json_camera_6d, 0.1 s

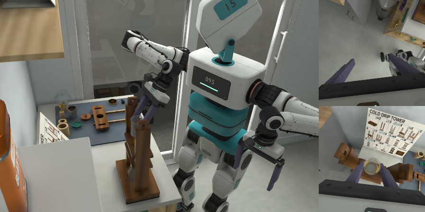R -88 69 1182, -51 82 24, -47 -50 73, 56. L 341 255 1066, -5 84 54, -69 -42 58, 128. Base. Camera 1042, 5 -84 -54
{"right": {"position": [-0.088, 0.069, 1.182], "rotation": [-0.720, -0.262, -0.643, -0.468, -0.501, 0.728], "gripper": 0.056}, "left": {"position": [0.341, 0.255, 1.066], "rotation": [-0.718, 0.347, -0.603, -0.694, -0.423, 0.583], "gripper": 0.128}, "base": [0.000, 0.000, 0.000]}

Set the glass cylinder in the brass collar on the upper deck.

{"right": {"position": [-0.090, 0.073, 1.186], "rotation": [-0.719, -0.262, -0.644, -0.468, -0.501, 0.728], "gripper": 0.049}, "left": {"position": [0.341, 0.255, 1.066], "rotation": [-0.718, 0.347, -0.603, -0.694, -0.422, 0.583], "gripper": 0.128}, "base": [0.000, 0.000, 0.000]}
